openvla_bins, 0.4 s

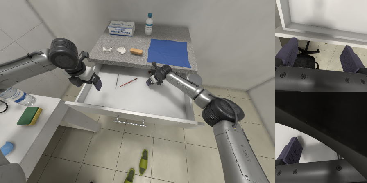R 124 -84 722, -19 18 96, 87 -43 25, 94. L -237 -34 448, 0 51 86, 98 15 -9, 94. Camera 603, 0 -51 -86

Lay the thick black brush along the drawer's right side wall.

128 128 129 130 128 128 146 128 128 128 128 128 128 255
